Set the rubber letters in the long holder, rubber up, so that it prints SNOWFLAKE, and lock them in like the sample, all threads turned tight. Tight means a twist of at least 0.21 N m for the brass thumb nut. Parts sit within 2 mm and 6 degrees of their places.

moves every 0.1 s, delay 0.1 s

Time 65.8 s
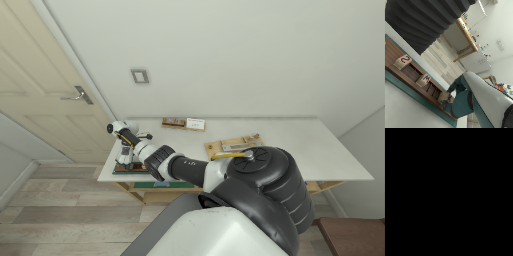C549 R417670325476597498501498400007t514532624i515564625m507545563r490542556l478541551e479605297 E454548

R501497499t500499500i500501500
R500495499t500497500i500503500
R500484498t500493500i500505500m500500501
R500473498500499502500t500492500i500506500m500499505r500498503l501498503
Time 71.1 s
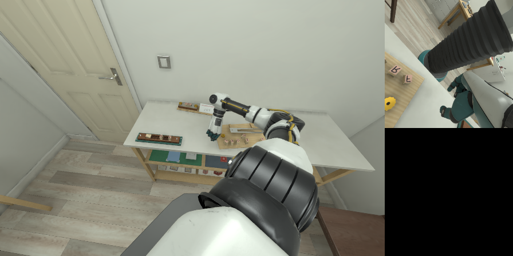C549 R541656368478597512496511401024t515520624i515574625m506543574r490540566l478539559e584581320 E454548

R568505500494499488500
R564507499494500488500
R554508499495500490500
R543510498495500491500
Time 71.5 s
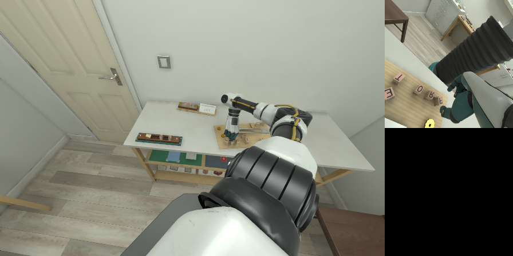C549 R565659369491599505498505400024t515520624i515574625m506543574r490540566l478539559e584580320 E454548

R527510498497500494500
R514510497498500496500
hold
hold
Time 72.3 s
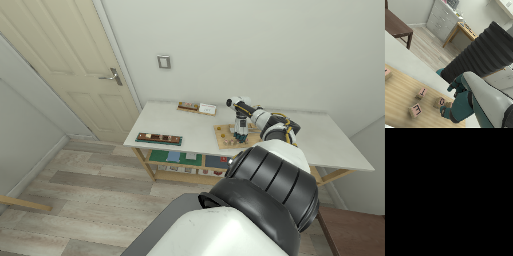C549 R578664368500600500498500400024t515520624i515574625m506543574r490540566l478539559e580588319 E454548

hold
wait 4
R499502501t500505500i500496500
R498508503
R497512502500499500500i500496500
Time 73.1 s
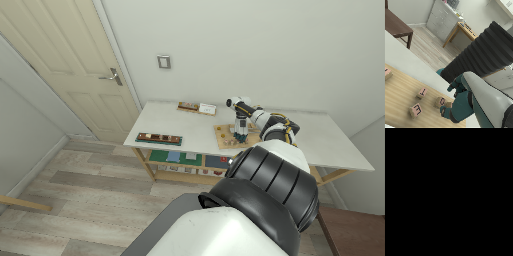C549 R578664369500600500498500400022t515521624i515574625m506543574r490540566l478539559e579589319 E454548

R497512500t500503500i500496500
R498509498t500503500i500496500
R499506498i500496500
R499502498t500503500i500496500
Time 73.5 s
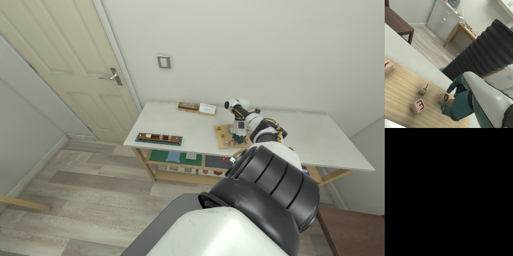C549 R578670370499600500499500400015t515526624i515568625m506543574r490540566l478539559e573595320 E454548

Rt500503500i500496500
Rt500503500i500495500
Rt500503500i500495500
Rt499500500i500499500
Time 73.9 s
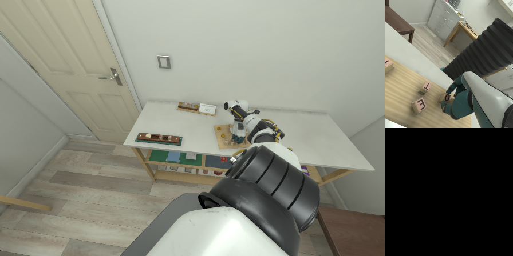C549 R578671370500600500499500400010t515529624i515564626m506543574r490540566l478539559e571596320 E454548

R500495498t500504499i501495498m500500499r500500499
R500483498t501509498i502491497m500500497r500500497l501500497
R497469500501502500500t501511497i501490497
R485463511503512499500t501511497m500500497r500500497
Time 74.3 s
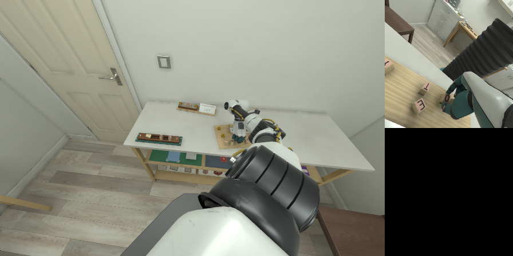C549 R578669370500600500499500400009t515529624i516562625m506544573r490540564l479539558e573595320 E454548

R470468522506524499500t501511497i501490497m500500497r500500497l501500498
R455477532508536499500i502489497m500500497l500500498
R448485536508541498500m500500497r500500497l500500498
R442491535507545497500m500500497l500500498
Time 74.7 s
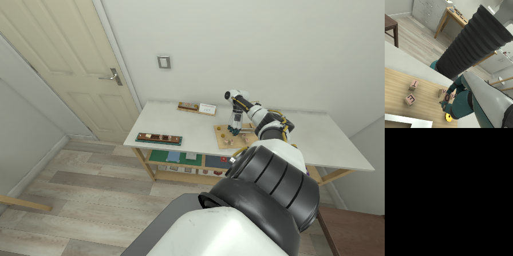C549 R566657380503600508465508407008t515530624i516562625m507544568r491540560l479539555e573589324 E454548

R440494532506546496500m500500497r499501497l500501498
R439494528505548495500
R437495524504549496500m500500497l500501498
R436496520503550497500
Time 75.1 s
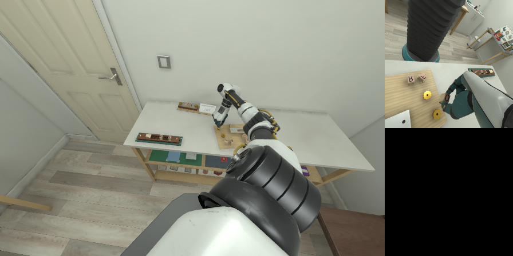C549 R547655390514599510423517438008t515530624i516562625m507544565r490541558l479540553e567592326 E454548

R436497516502549498500m500501498r500501499l500501499
R438498510501548499500
R438499505501547500500
R439499500502546501500r500501499
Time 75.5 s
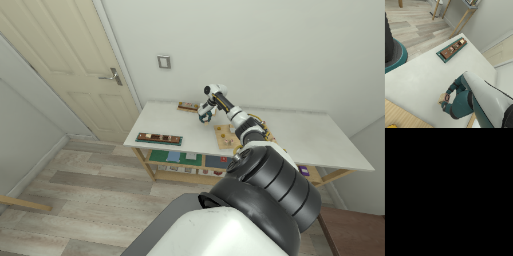C549 R523654397521598499402521498008t515530624i516562625m507545563r490542557l478541551e560599325 E454548

R439500496502546502500
R439500490503546503500
R438501485504546504500
R437501480505546504500
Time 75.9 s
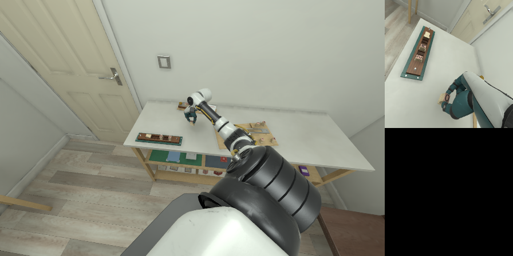C549 R500655396515598489419519555008t515530624i516562625m507545563r490542556l478541551e550610319 E454548

R438502476506545503500
R439503471507544502500
R442505468508542502500
R449506469508537501500
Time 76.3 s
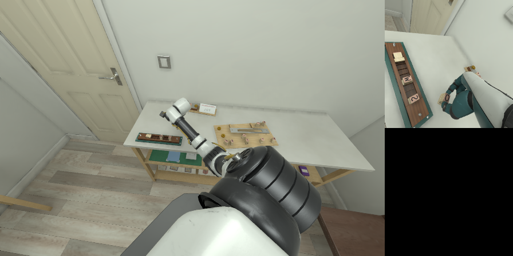C549 R476656388503599490465510593008t515530624i516562625m507545563r490542556l478541551e526624305 E454548

R458506472507530500500
R471507479505521499500
R484507487503512499500
R494505494
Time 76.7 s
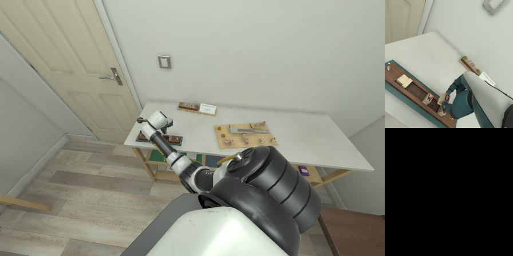C549 R460659378500600499506501600008t515530624i516562625m507545563r490542556l478541551e506626291 E454548

hold
hold
hold
R499499498501500500500
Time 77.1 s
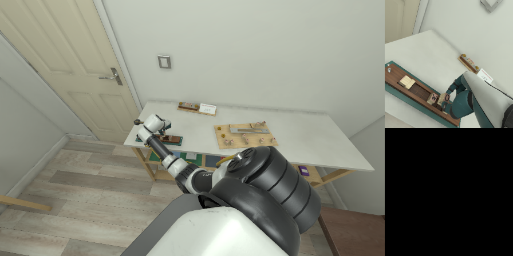C549 R458660377500600500510500599008t515530624i516562625m507545563r490542556l478541551e503626289 E454548

Rt502511497r500501500
hold
hold
hold
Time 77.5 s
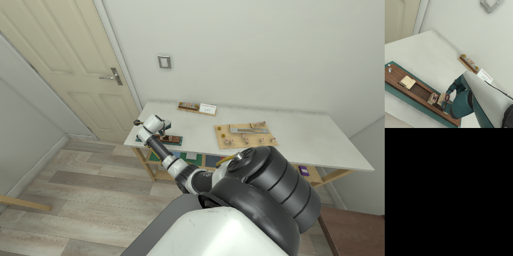C549 R458660377500600500510500599008t516530624i516562625m507545563r490543556l478541551e503626289 E454548

hold
R501499499498501501500
R502500499496503502500
R502501500496503502500
R501503499
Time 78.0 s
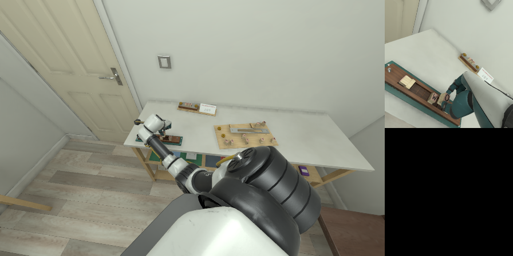C549 R458661377499600498512502599008t516530624i516562625m507545563r490543556l478541551e503626290 E454548

R500504499
R500504498
R500504498
R500504499
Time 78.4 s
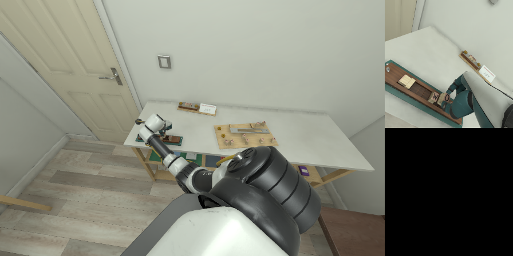C549 R458663377498600496513504599008t516530624i516562625m507545563r490543556l478541551e504625290 E454548

R500504499
R500504499
R500505499
R500505498
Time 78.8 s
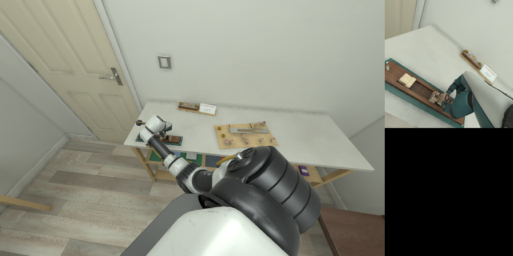C549 R458665377498600496513504599008t516530624i516562625m507545563r490543556l478541551e504626290 E454548

R500504498
R500504498
R500504499
R501505499
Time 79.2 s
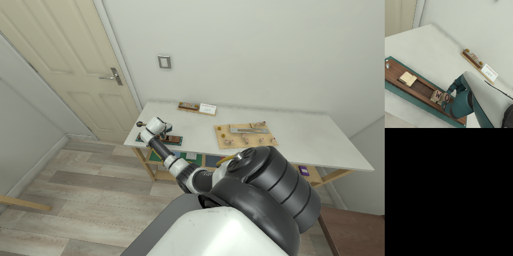C549 R458667377498600496513504599008t516530624i516562625m507545563r490543556l478541551e504626290 E454548

R501504499
R500504499
R500498499
hold
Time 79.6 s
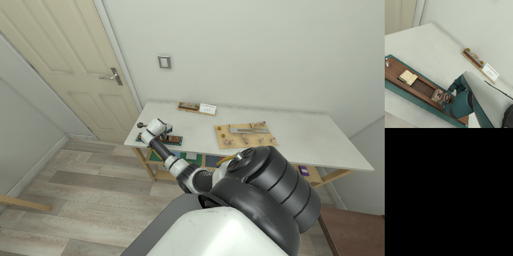C549 R458670377498600496513504599008t516530624i516562625m507545563r490543556l478541551e504626290 E454548

R500494499
hold
hold
hold
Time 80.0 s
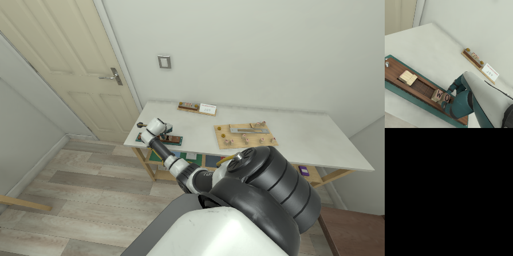C549 R458669377498600496513504599008t516530624i516562625m507545563r490543556l478541551e504626290 E454548

hold
R500500499
R500502499501500501500
R500503499
R501503499
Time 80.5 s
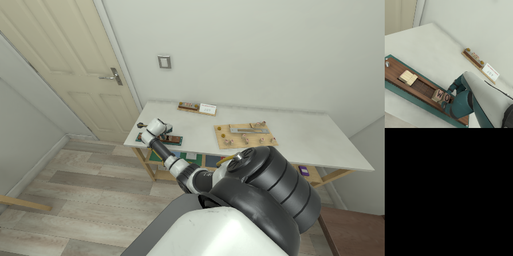C549 R458670377497600496513504599008t516530624i516562625m507545563r490543556l478541551e504626290 E454548

R501503499
R500503499
R500498499
hold
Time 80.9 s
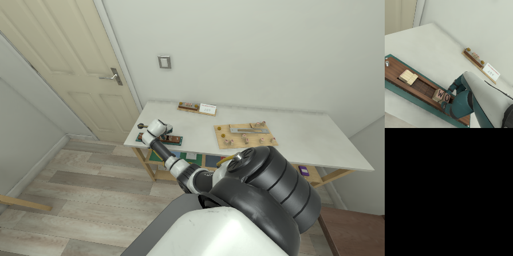C549 R458671377497600497513504599008t516530624i516562625m507545563r490543556l478541551e505626290 E454548

hold
hold
hold
hold
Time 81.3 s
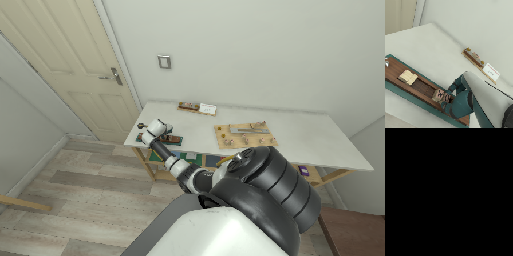C549 R458670377497600497513504599008t516530624i516562625m507545563r490543556l478541551e505626290 E454548

R500493499
R500487499
R500481499
R500480499499500500500
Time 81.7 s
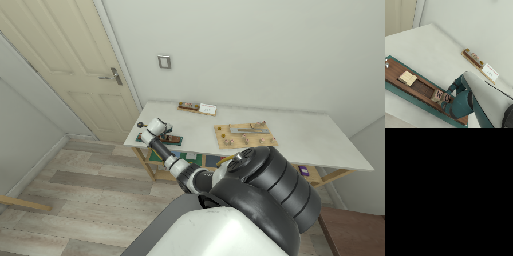C549 R458668377497600497513504599008t516530624i516562625m507545563r490543556l478541551e505626290 E454548

R500482499
R500486499
hold
R500495499
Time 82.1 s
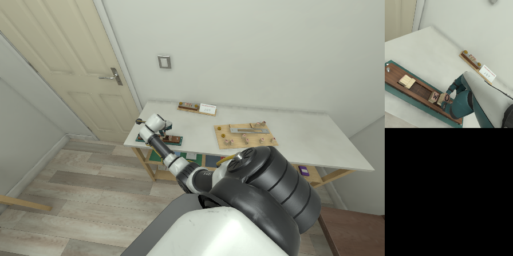C549 R458662377497600496513505599008t516530624i516562625m507545563r490543556l478541551e504626290 E454548

hold
hold
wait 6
R500499498501500499500
R500500499501499499500
